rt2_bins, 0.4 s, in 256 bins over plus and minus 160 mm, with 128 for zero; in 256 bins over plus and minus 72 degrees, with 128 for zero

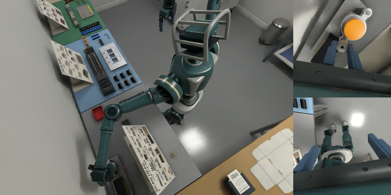R 323 -138 1352, 0 0 -100, 0 -100 0, 110. L 23 763 1028, 0 0 -100, 7 -100 0, 24. Base. Camera -155 575 2004, 32 -31 -90, -76 -65 -5

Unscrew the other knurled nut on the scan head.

0 128 128 128 128 128 128 0 127 128 128 128 128 219 211 128 128 128
